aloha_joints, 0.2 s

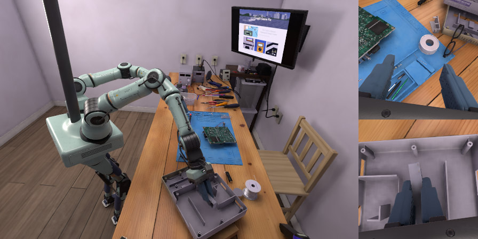R joints 18 45 -72 95 67 20 160, 158 -733 117, -5 -59 -81, -100 8 0, 15. L joints -1 77 66 78 120 -41 -28, 403 -294 193, -3 -78 -63, -100 3 0, 67. Torso joints 334. Camera -225 -965 755, 56 61 -55, 76 -65 4
[-0.019, 1.348, 1.157, 1.365, 2.087, -0.708, -0.481, 0.71, 0.310, 0.778, -1.258, 1.660, 1.178, 0.344, 2.784, 0.15, 0.334]

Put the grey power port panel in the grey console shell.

[-0.019, 1.348, 1.157, 1.365, 2.087, -0.708, -0.481, 0.71, 0.407, 0.811, -1.141, 1.622, 1.253, 0.285, 2.727, 0.01, 0.334]
